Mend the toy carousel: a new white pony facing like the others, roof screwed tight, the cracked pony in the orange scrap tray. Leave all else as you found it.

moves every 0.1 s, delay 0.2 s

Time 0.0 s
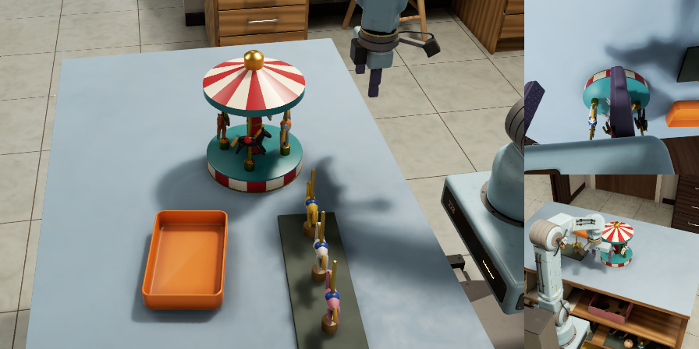C539 R551663510500600499517499402072e626579510

hold
R498499500500503500500
R496497501500508500500
R491495501500518500500
R486492502500529500480
R481489503500538500500
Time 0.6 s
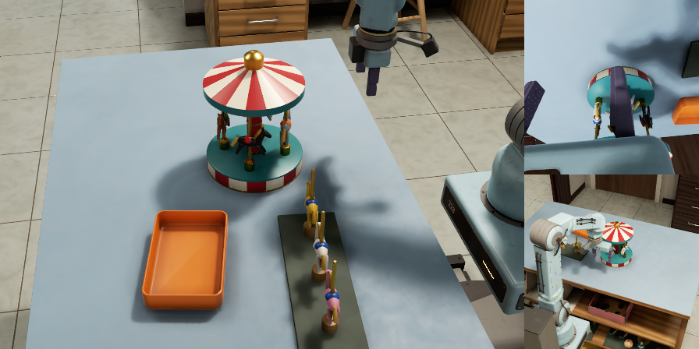C539 R550662510500600499509499400072e625580510

R479486503500544500500
R477485503500547500500
R477486503500547500500
R477486503500548500500
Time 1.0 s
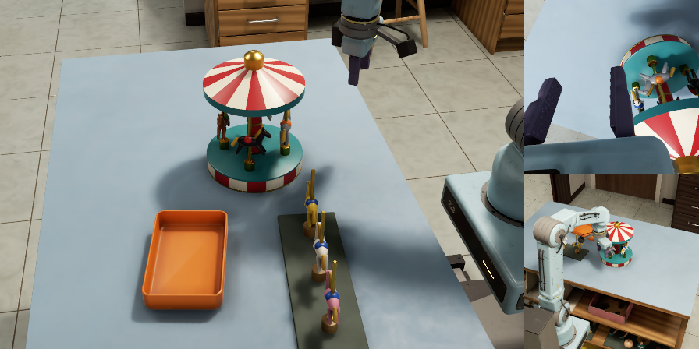C539 R541657511500600499451499413052e619580509

R477486503500548500500
R477486504500548500500
R477486504500547500500
R477486503500547500500
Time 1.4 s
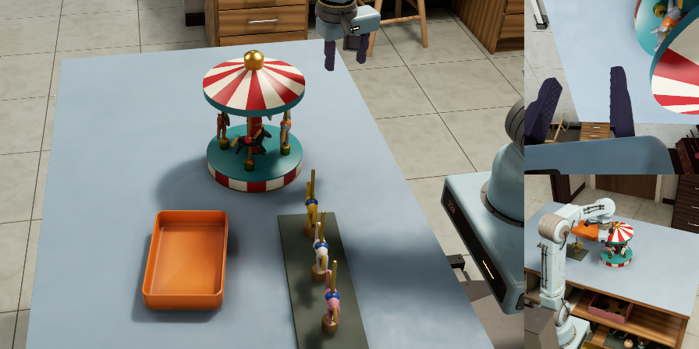C539 R531650512500600500406500467052e612581508

R477486503500548500500
R477486503500547501500
R477486503500546501500
R477486503500547500500
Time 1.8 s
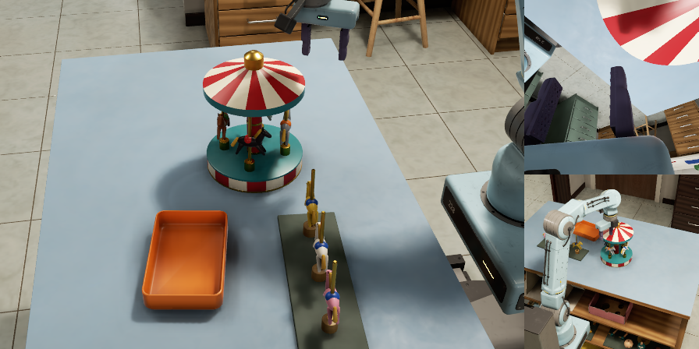C539 R521644513500600500407500537052e602584506

R477486503501547500500
R477486504501548500500
R477486503500548501500
R479487503500544501500
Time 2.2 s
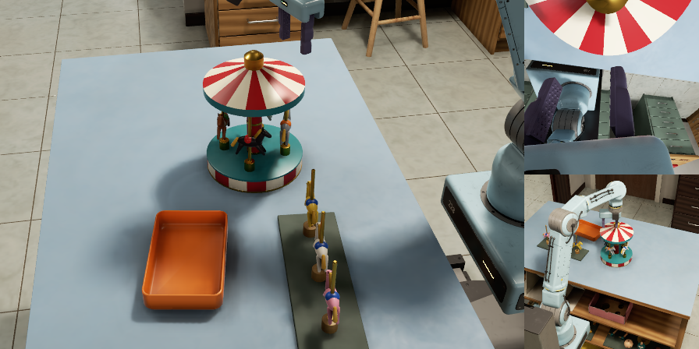C539 R511638515500600500454500589052e592588503

R481488503501540501500
R485491502501531500500
R490494501500520500500
R495497501500511501500
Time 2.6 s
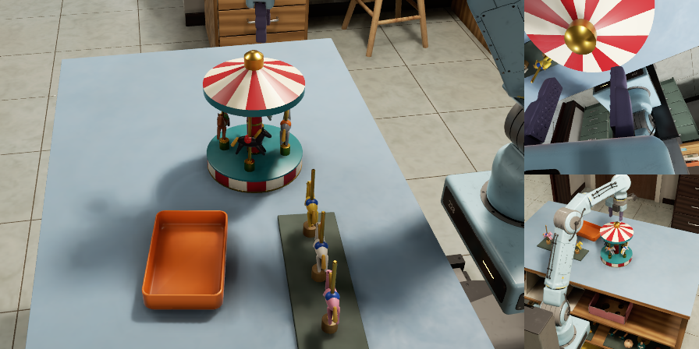C539 R502632516500600500516500599052e582593500

hold
R500500500500500500500
hold
hold
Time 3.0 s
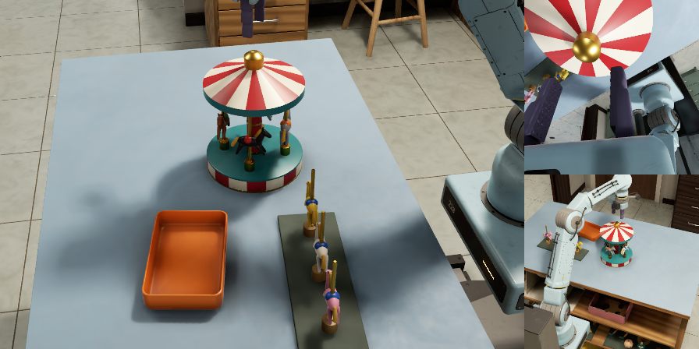C539 R500631516500600500530500595052e578595500

R500502499500499500500
R499507498500498500500
R498514497499496500500
R498522496499494500500
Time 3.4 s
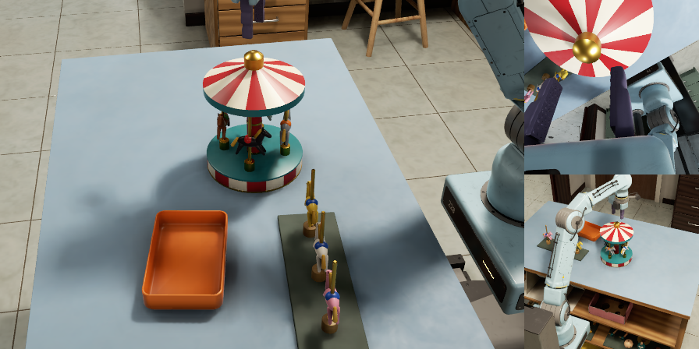C539 R500632516500600500529500596052e578595500

R498527496500495500500
R499529495500497500500
R499524496
R499515496
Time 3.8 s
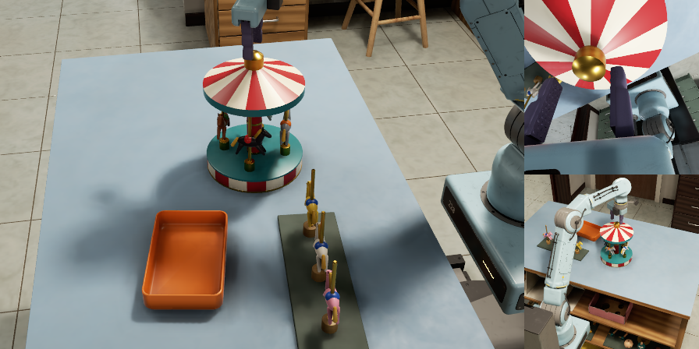C539 R499640514500600499523501597052e578595498

R499507496
R500503498
hold
R500500500500500500472
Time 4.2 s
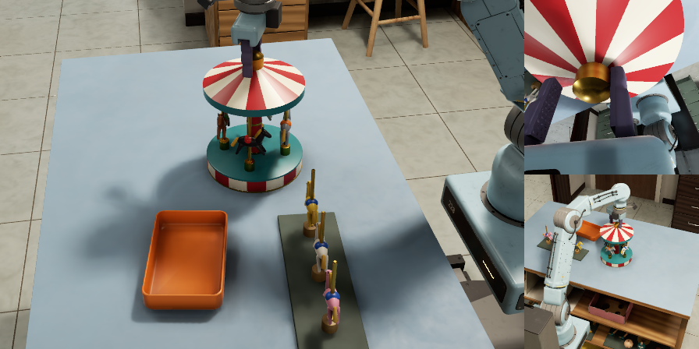C539 R499648513500600499522501598052e578596497

hold
hold
hold
hold
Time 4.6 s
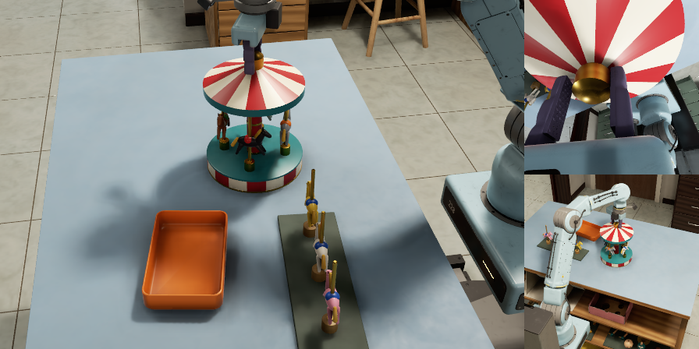C539 R499648513500600499522501598034e578596497

hold
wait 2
R499500500500495500500
R499501500500490500500
R498501500500483500500
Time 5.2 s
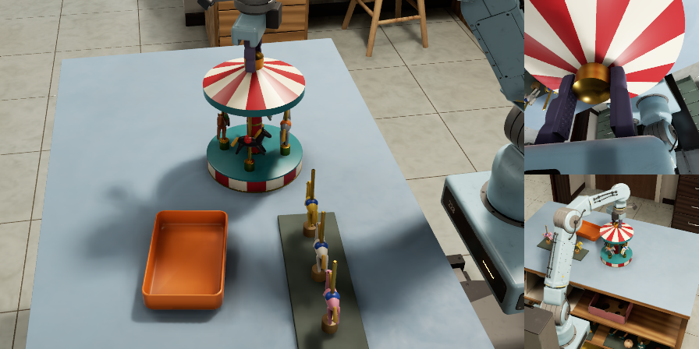C539 R499648513500600499522501598033e578596497

R497501500500475500500
R495500499500464500500
R494500499499456500500
R494500497499451500500
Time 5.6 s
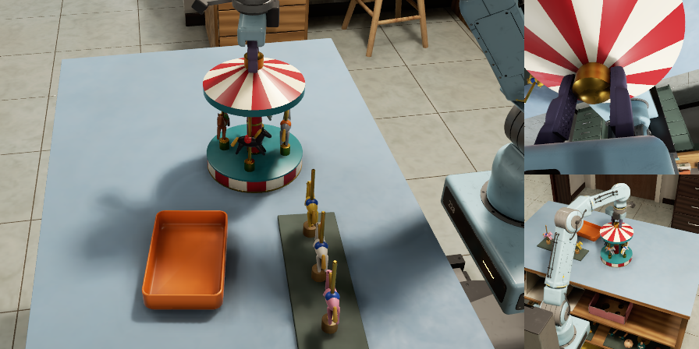C539 R498648513500600499498501600033e578596498

R494499496499448500500
R495499495499446500500
R496499494499445500500
R497499493499444500500
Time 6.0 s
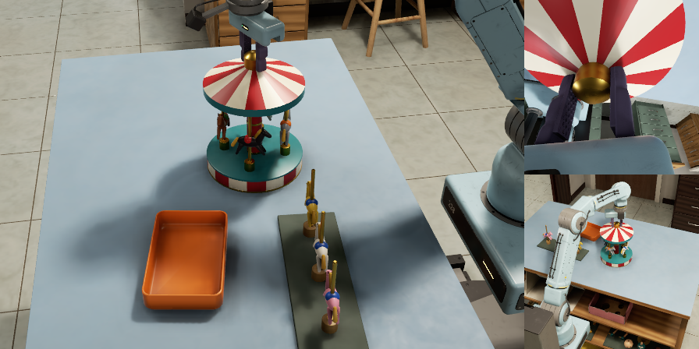C539 R495648511500600500432500574032e576597502

R499499493499445500500
R500499493499445500500
R502499493500445500500
R503499494500443500500
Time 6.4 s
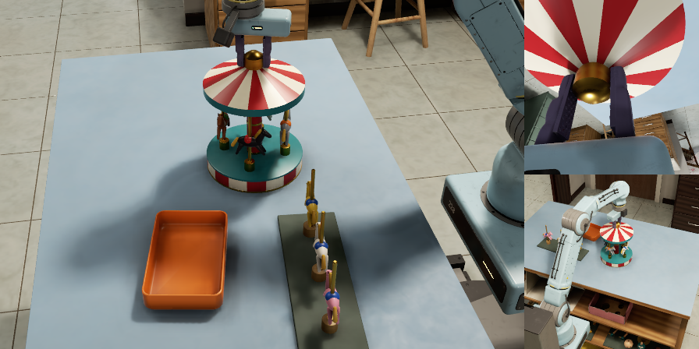C539 R494648508500600499400500499032e576597505

R505499495500444500500
R506499496500445500500
R506499497500446500500
R507499499500446500500
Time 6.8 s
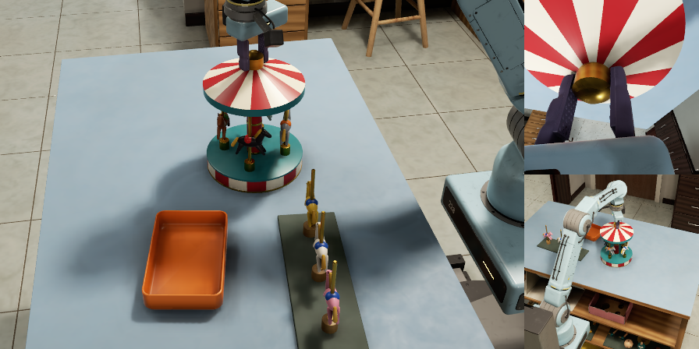C539 R496648505500600499434500425032e577596508

R507499500499448500500
R507499502499447500500
R506499503500448500500
R505499504499449500500
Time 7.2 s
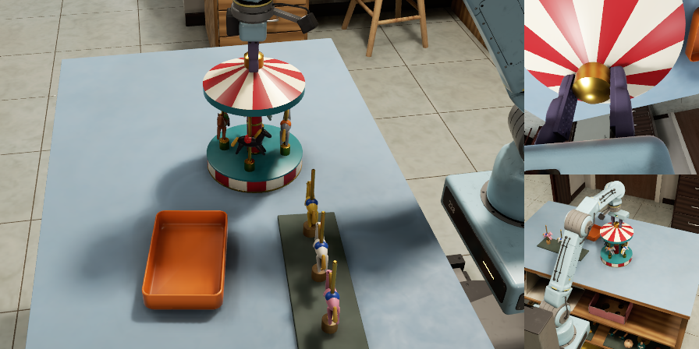C539 R499648504500600499510499400032e580594512

R505499505499449500500
R504499506499449500500e504499513
R503499507499450500500e503500514
R501499507499450500500
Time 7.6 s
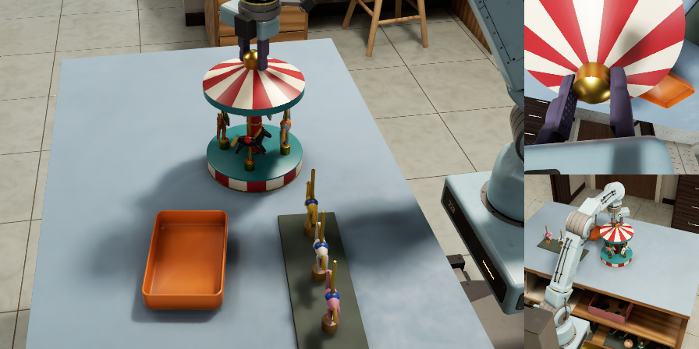C539 R501648506500600500577500437032e582593515

R500499507499449500500
R499499507499450500500
R498499507500451500500
R496499507500450500500
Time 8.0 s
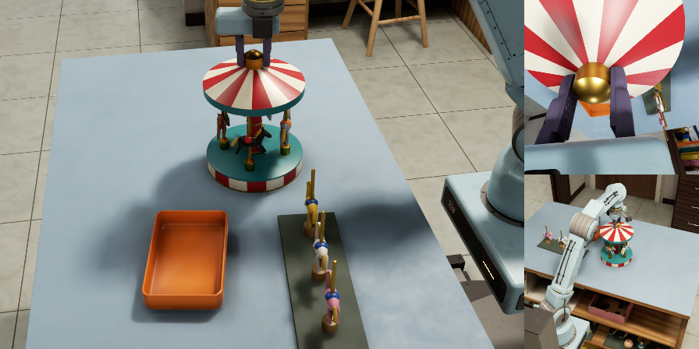C539 R502648509500600499600500508032e583593521

R496499505499458500500
R496499504499467500500
R497499503499480500500
hold
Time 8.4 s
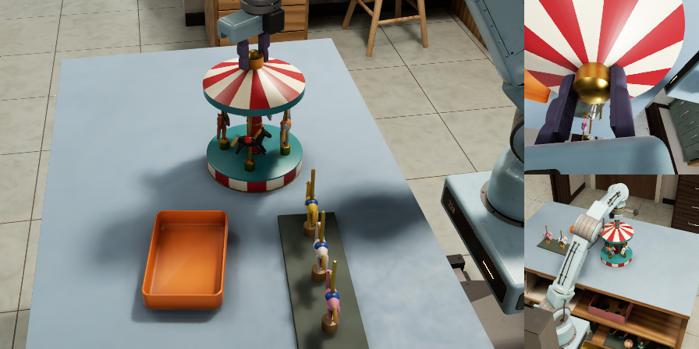C539 R501648511500600500570500571032e581594525

R500499501500499500500
hold
hold
R500499501499501500510
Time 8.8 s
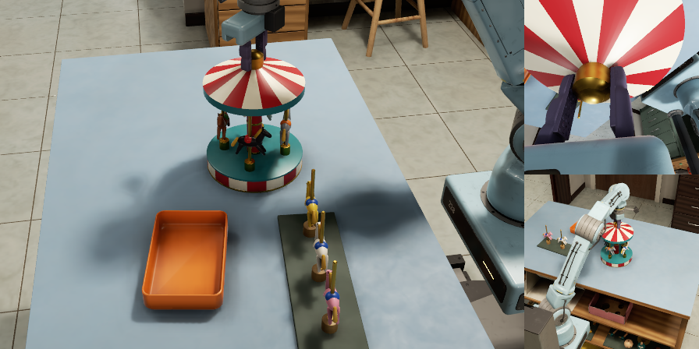C539 R501648512500600500556500583032e581595526

hold
hold
hold
R500501499500502500500
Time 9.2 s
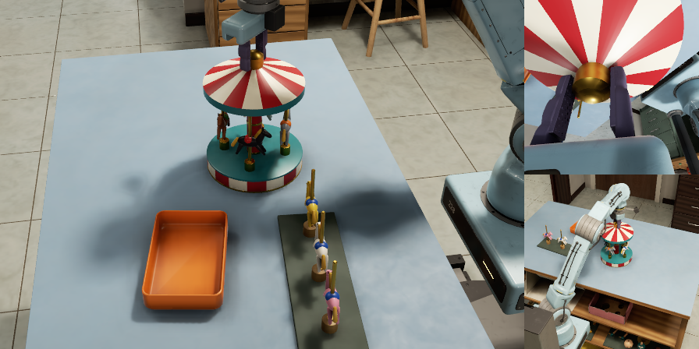C539 R501647512500600499556501583040e581595526

R502501500500511500500
R505500500500522500500
R506499497500536500500
R505500494501545500500
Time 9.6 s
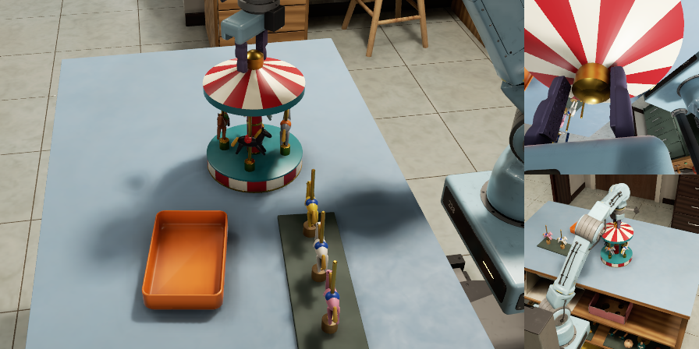C539 R501648512500600499561501579043e581595526

R503501492501550500500
R502500492500551500500
R501499491500551500500
R499500491500551500500
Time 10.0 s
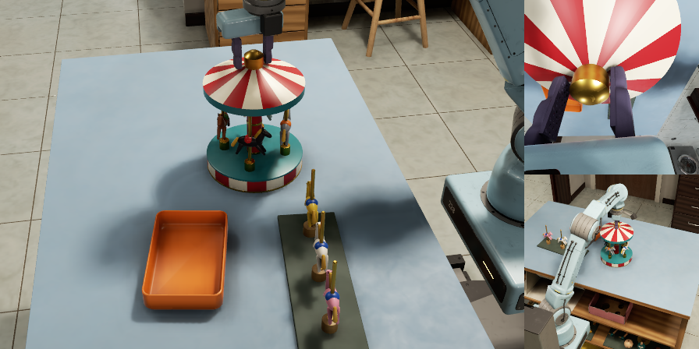C539 R503648510500600499596500527043e584593521

R497500491500551500500
R495500493500551500500
R494500494500551499500
R493500495500551499500e492504494
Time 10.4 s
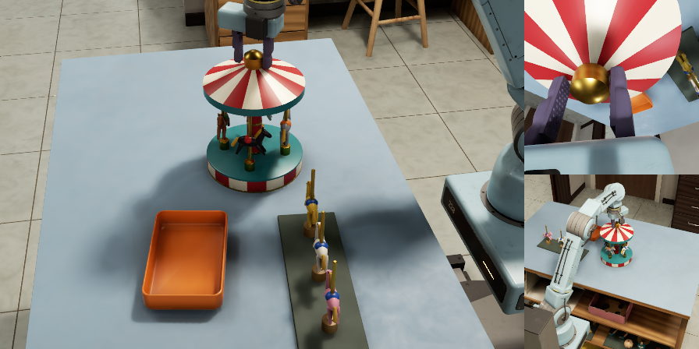C539 R503647507500600499592500462043e584592517

R492501496500551500500
R491500498501552500500
R491500498500552500500
R491500501500553500500
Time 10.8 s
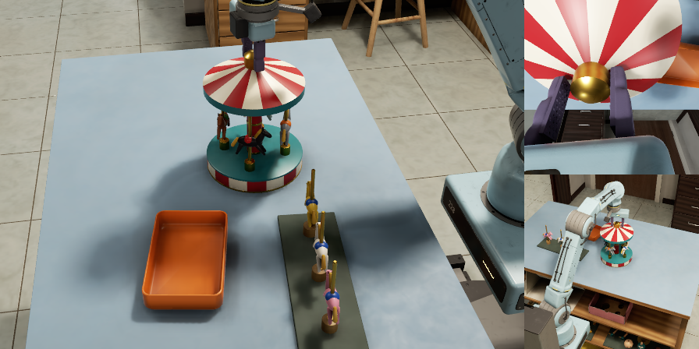C539 R500647504500600499539499408043e581593513

R492500503500554499500
R492500504500554499500
R493501506500554500500
R495501508500555500500
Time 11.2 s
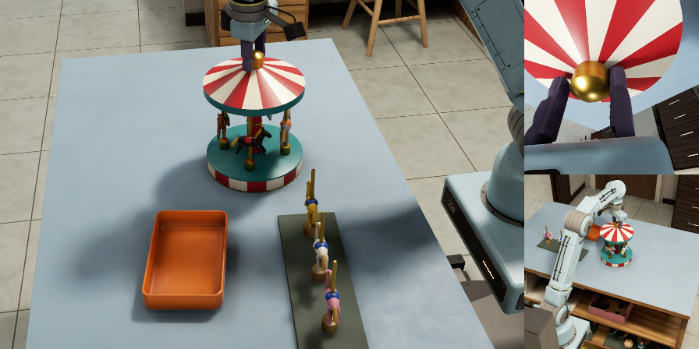C539 R496647504500600499452499412043e577596509

R496500509500557500500
R498500509500556500500
R501500509500555500500
R503500508500548499500
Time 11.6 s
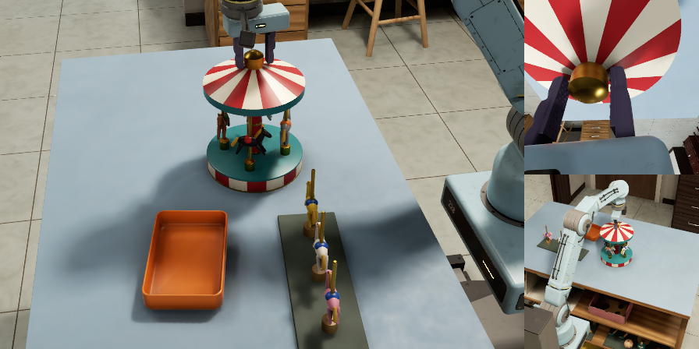C539 R493647507500600499403500476043e575597506

R504500505500537500500
R503500502500522500500
R502499501500512500482
R501500501500506500500
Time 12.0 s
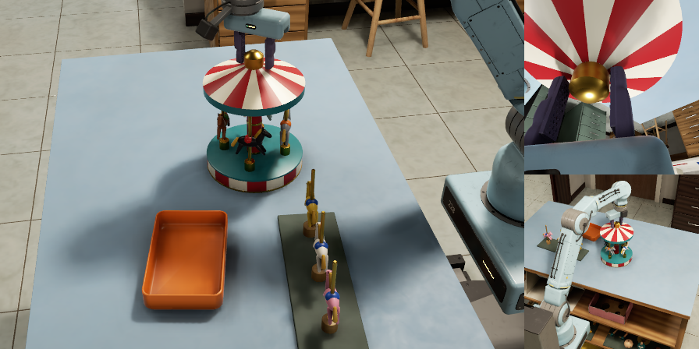C539 R494648511500600499411500545043e575597503

hold
hold
R500500500500499500500
R499500499500491500500
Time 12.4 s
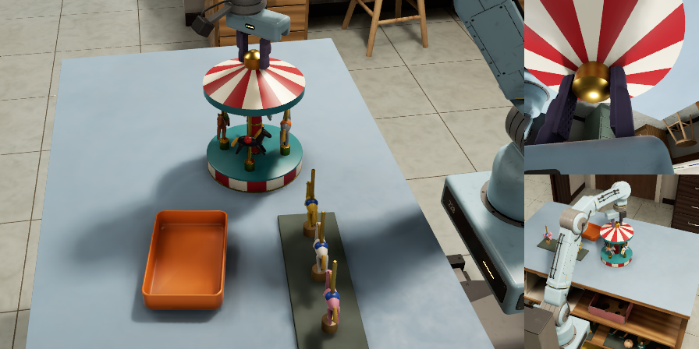C539 R495647511500600499417500556033e576597503

R498500498500479500500
R498500496500466500500
R498500494500454500500
R500500493500448500500
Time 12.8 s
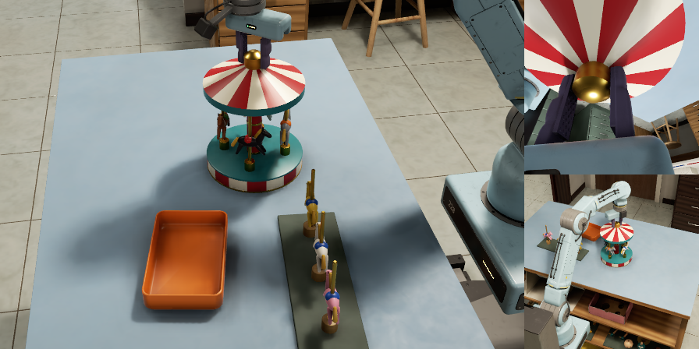C539 R495647510500600499412500548032e576597503

R501500493500447500500
R502500494500447500490
R504500494500447500500
R505500495500447500500
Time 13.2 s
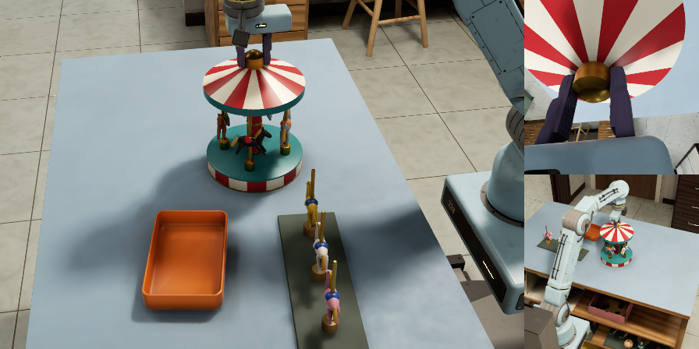C539 R494647507500600499405500469032e576597506

R506500496499447500500e506496511
R507500498499446500500e507496512
R507500499499446500500e507496511
R507500501499446500500
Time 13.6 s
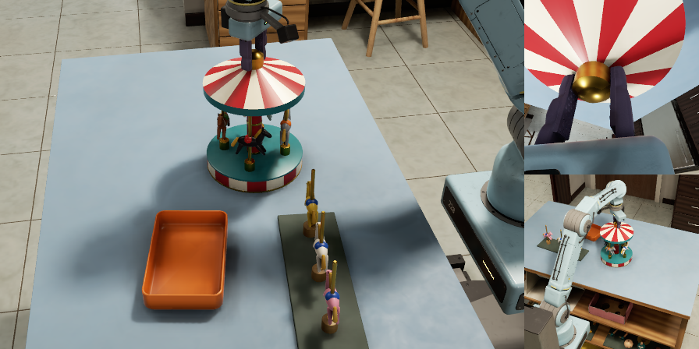C539 R496647505500600500456500410032e577595509

R507500502499448500500
R506500504499449500500
R506500505499449500500
R505500506499448500500
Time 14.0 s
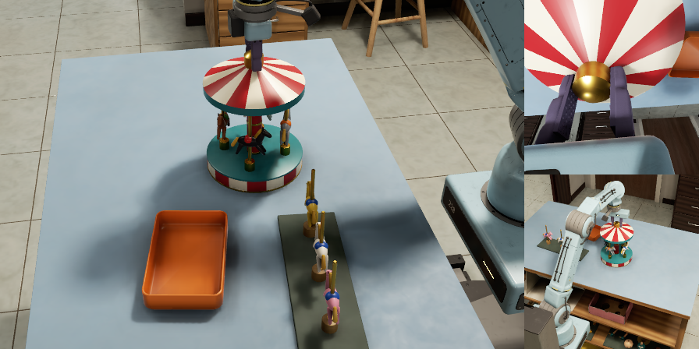C539 R500647505500600500535500406032e580594514

R504500507499449500500
R502500508499450500500
R501500508499449500500
R500500508499450500500
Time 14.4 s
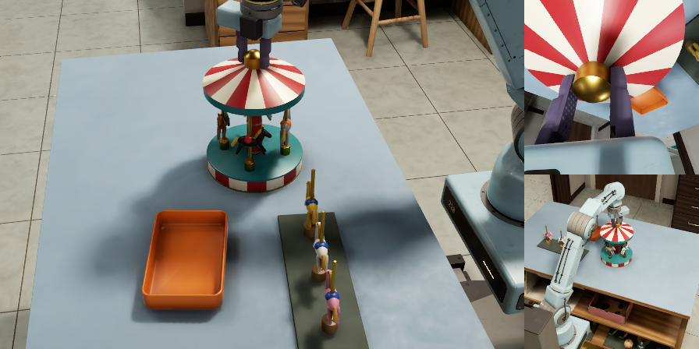C539 R502647506500600500586500449032e583593517

R498500508499449500500
R497500508499450500500
R496500507499454500500
R496500506500461500500
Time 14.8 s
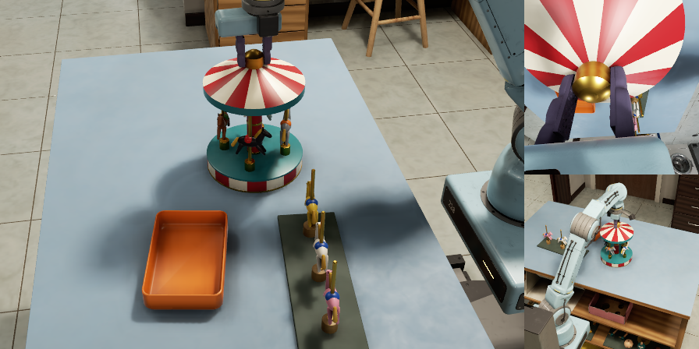C539 R502647510500600500594500533032e583593522

R496500504500471500500
R498500503500486500500
R499500502500496500500
hold
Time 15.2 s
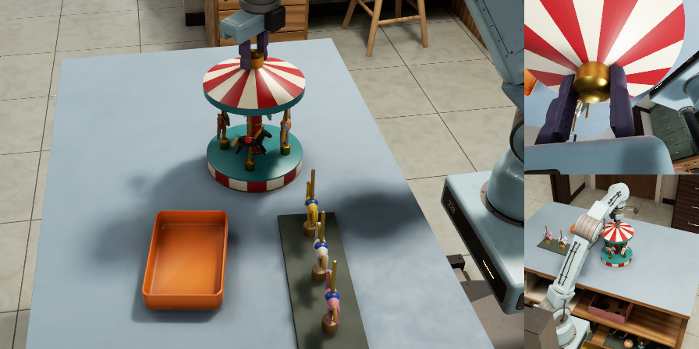C539 R501647512500600500560500580032e581594525

hold
R500500500500500500500
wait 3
R500500501500501500510
hold
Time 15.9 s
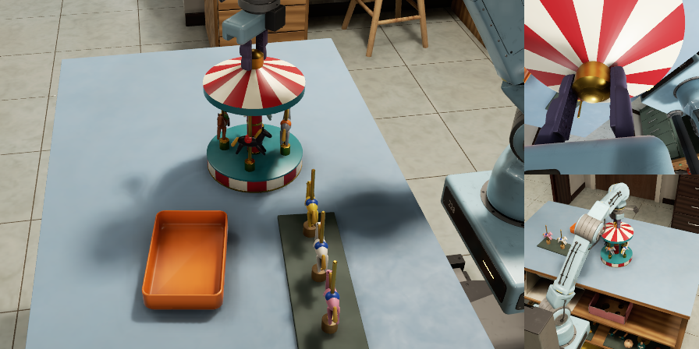C539 R501647512500600500556500583032e581594525

R500500500500500500500
hold
R500500499500501500500
R502500500500511500500
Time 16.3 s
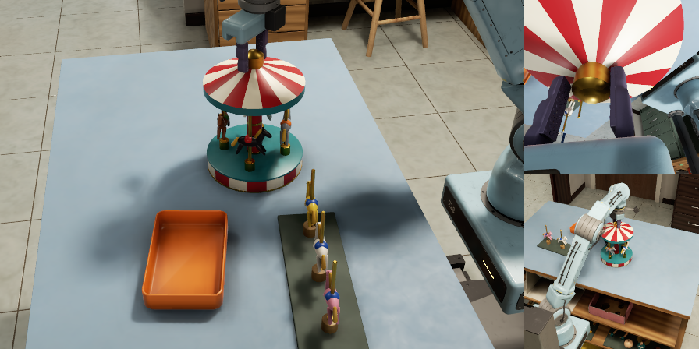C539 R501647512500600500556500583042e581594525

R504500501500523500500
R505500498500536500500
R505500494500544500500
R504500492500549500500
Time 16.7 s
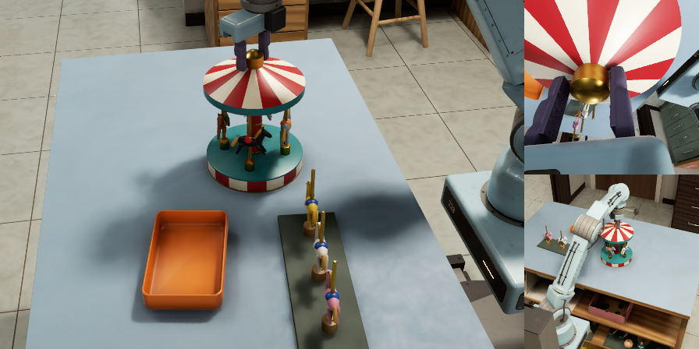C539 R502647512500600500574500567042e582594525

R502499492500550500500
R500500491500551500500
R499500491500550500500
R498500492500549500500
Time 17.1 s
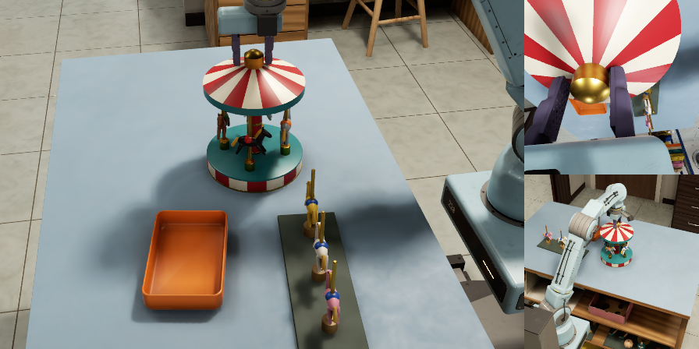C539 R503647509500600499600500500042e584592520

R496500493500550500500
R494500494500550500500
R493500494500551499500
R492501495500552499500
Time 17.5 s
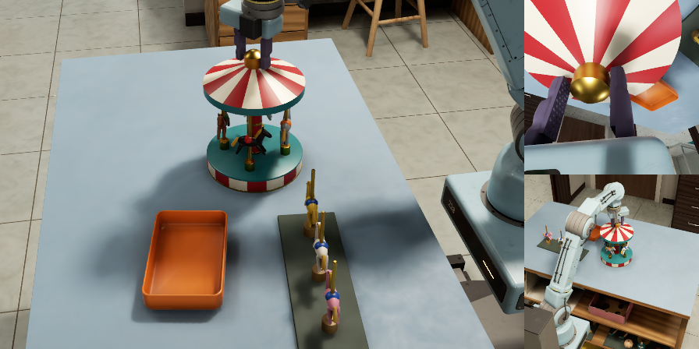C539 R502647505499600499573500432042e583592515

R491501497500553500500
R491500499500552500500
R491500502501552500500
R491501503500555499500
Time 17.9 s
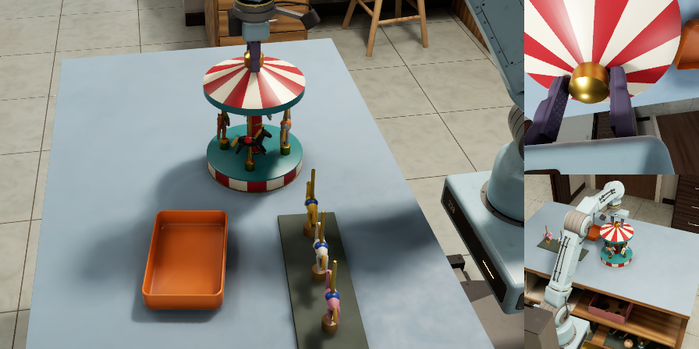C539 R498647504500600499504499400042e580594511

R492500504500555500500
R493500506500555500500
R495500507500555500500
R496500508500554499500e495503497
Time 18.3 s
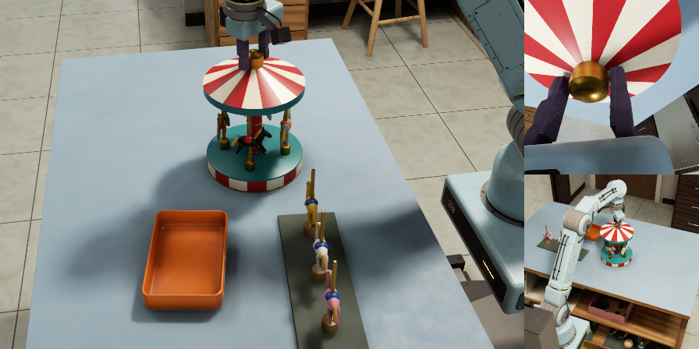C539 R495647505500600499438499422042e576596507

R499500507500544500500e498501499
R502501507500533500500
R503500503500520500500
R501499501500510500482
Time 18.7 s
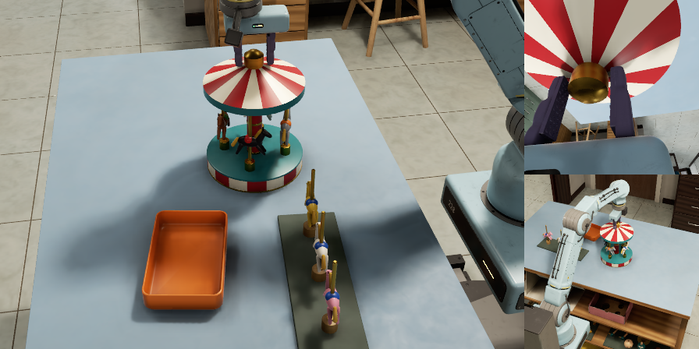C539 R493647508500600499400500493042e575597506

R500500501500504500500
hold
hold
R500500500500498500500
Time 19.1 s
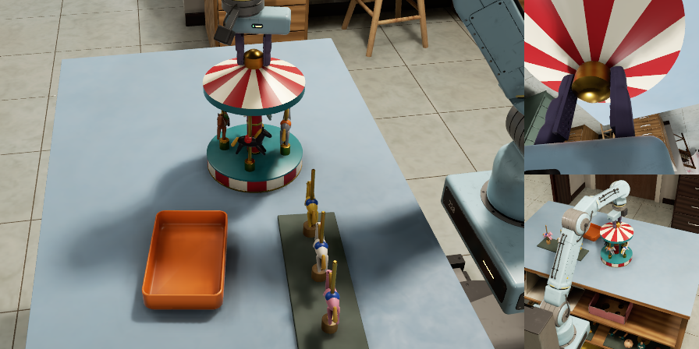C539 R494647509500600499400500507033e575597505

R500500498500489500500
R500500497500477500500
R501500495500463500500
R502500494500451500500
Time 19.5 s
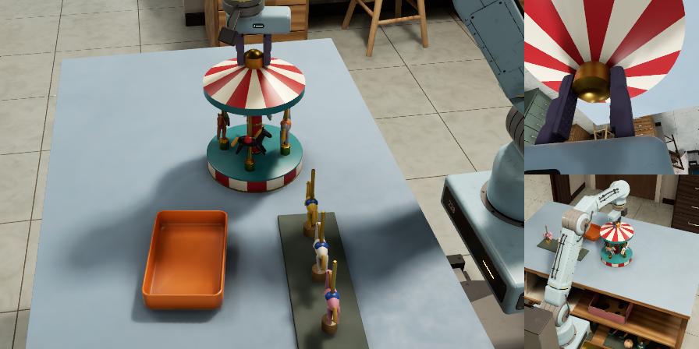C539 R494647508500600499400500496032e575597505

R503500494500447500500
R505500494500446500500
R506500495500445500500
R507500497499445500500
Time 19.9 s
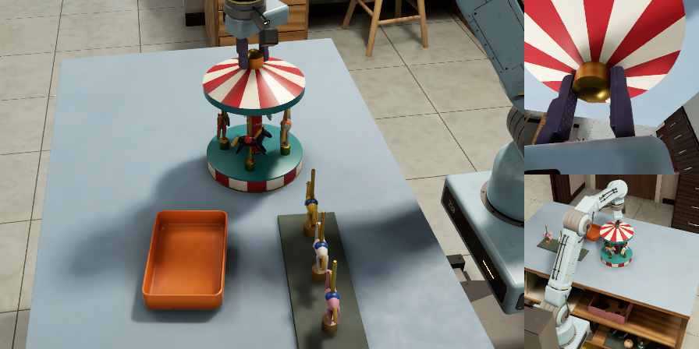C539 R495647506500600499421500438032e576596507

R507500499499446500500
R507500500499446500500
R507500502499447500500
R507500503499448500500
